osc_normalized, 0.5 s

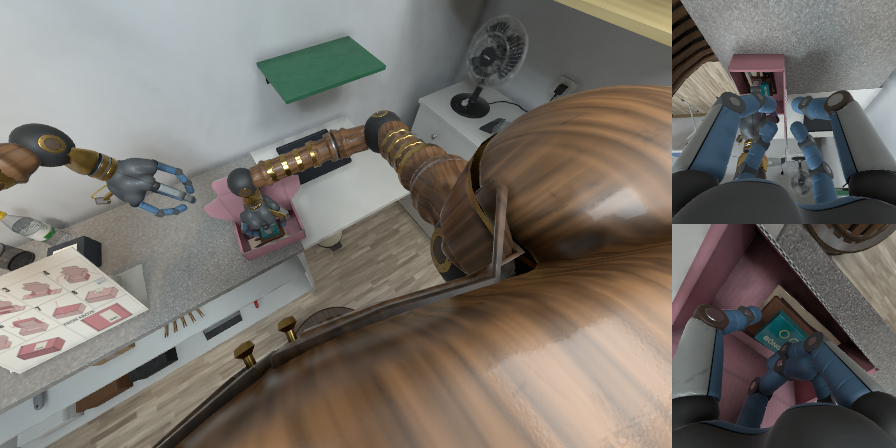R 572 -9 60, -1 0 -100, 10 100 0, 87, tips 0 -54 183, -16 0 145, 0 52 180, 26 0 112. L 674 173 271, -4 -43 -90, 77 56 -30, 36, tips 0 28 179, 28 0 179, 0 -28 179, -27 0 179. Base. Camera 94 -31 849, 40 -24 -88, -51 -86 0

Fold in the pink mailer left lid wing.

[-0.020, -0.002, 0.155, 0.000, 0.000, 0.000, 0.18, 0.000, 0.032, -0.019, 0.000, 0.000, 0.000, -0.002, -0.002, -0.006, 0.000, 0.000, 0.000, 0.000, 0.000, 0.000, 0.000, 0.000, 0.000, 0.63, 0.000, 0.000, 0.000, 0.000, 0.000, 0.000, 0.000, 0.000, 0.000, 0.000, 0.000, 0.000, 0.000, 0.000, 0.000]
